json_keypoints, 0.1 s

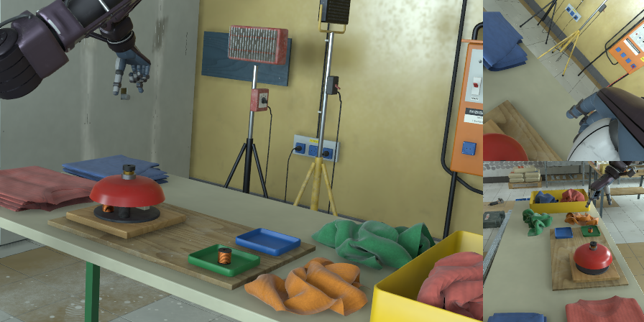R 525 -26 340, 0 0 -100, 100 9 0, 61, tips 13 -11 103, 13 89 104, 5 37 63, -8 34 56, -18 33 50. Base. Camera -644 -1062 505, 84 51 -20, 53 -84 7
{"arm": {"points": [525.1, -25.6, 460.3, 484.8, -29.0, 340.3, 565.3, -22.0, 340.3], "thumb": [12.7, -10.6, 103.2], "index": [13.0, 88.9, 103.9], "middle": [5.4, 36.7, 62.5], "ring": [-8.3, 33.8, 55.8], "little": [-17.6, 32.6, 50.4]}, "base": [0.0, 0.0, 0.000]}

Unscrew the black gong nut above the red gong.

{"arm": {"points": [524.8, -25.2, 438.8, 484.4, -28.5, 318.8, 565.0, -21.5, 318.8], "thumb": [12.5, -10.3, 103.3], "index": [13.4, 89.0, 104.2], "middle": [5.4, 36.7, 62.4], "ring": [-8.3, 33.8, 55.6], "little": [-17.4, 32.7, 50.4]}}
